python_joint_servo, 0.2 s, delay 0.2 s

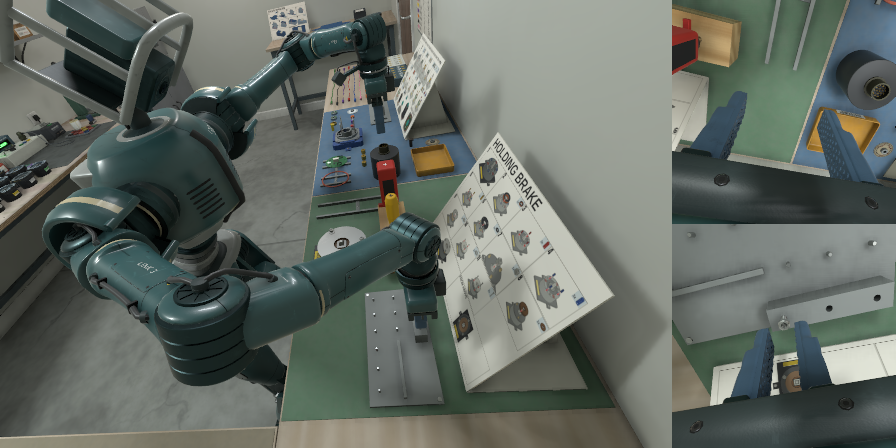R joints 98 32 -114 85 -81 71 -136, 520 -168 79, 0 0 -100, -11 99 0, 20. L joints 113 57 -97 101 -75 100 -128, 445 282 265, 0 0 -100, -12 99 0, 62. Torso joints 423. Base. Camera 526 -527 637, -24 73 -64, 97 14 -20
right.servo_j([1.717, 0.551, -1.984, 1.482, -1.409, 1.246, -2.376])
right.gripper.move(0.020)
left.servo_j([1.973, 0.991, -1.692, 1.767, -1.311, 1.738, -2.235])
left.gripper.move(0.062)
torso.move(0.423)
base.move(0.000, 0.000, 0.000)

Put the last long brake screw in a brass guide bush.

right.servo_j([1.710, 0.541, -2.011, 1.475, -1.410, 1.215, -2.375])
left.servo_j([1.970, 0.992, -1.693, 1.768, -1.313, 1.735, -2.235])
torso.move(0.425)
